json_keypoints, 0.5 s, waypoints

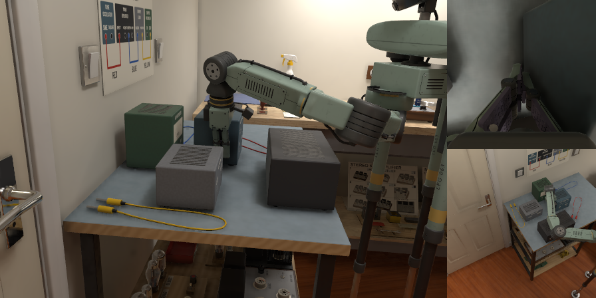R 724 -35 51, -10 -20 -97, -40 -89 22, 0. Base. Camera 988 935 386, -25 -92 -31, -97 25 4
{"arm": {"points": [735.8, -10.4, 168.1, 727.9, -25.8, 48.9, 719.8, -43.5, 53.4]}, "base": [0.0, 0.0, 0.000]}

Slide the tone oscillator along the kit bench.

{"arm": {"points": [725.6, -34.6, 169.3, 717.2, -51.8, 50.4, 708.8, -69.6, 55.3]}}
